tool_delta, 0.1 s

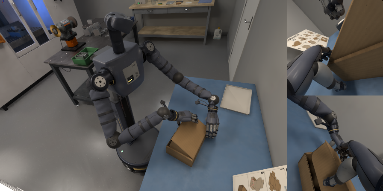R 179 813 601, 27 96 6, 94 -28 20, 88, tips 17 -5 124, 21 98 126, 4 97 125, -12 98 122, -28 98 105. L 316 913 578, -13 91 -40, 27 42 87, 87, tips 15 4 124, 21 -98 126, 4 -98 125, -13 -98 122, -27 -95 107. Base. Camera 1783, -8 67 73, 99 12 0

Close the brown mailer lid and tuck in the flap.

R497501506502499500496t496504500m500500500r500500500l500500500 L500500501500500500499i501502500m500500500r500500500l499497498 B500500500
